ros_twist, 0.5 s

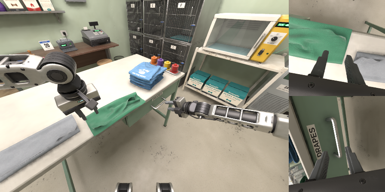R 532 -156 776, 62 54 -56, -38 -42 -82, 36. L 358 219 925, 9 7 -99, -65 76 -1, 37. Base. Head 0 43. Camera 123 0 1242, 73 0 -68, 0 -100 0

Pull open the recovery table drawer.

right_twist: {linear: {x: 0.016, y: 0.001, z: -0.009}, angular: {x: 0.08, y: 0.00, z: -0.06}}
right_gripper: {position: 0.036}
left_twist: {linear: {x: 0.007, y: 0.013, z: 0.003}, angular: {x: -0.02, y: 0.02, z: 0.03}}
left_gripper: {position: 0.037}
cmd_vel: {linear: {x: 0.000, y: 0.000}, angular: {z: 0.000}}
head: {pan: 0.00, tilt: 0.00}
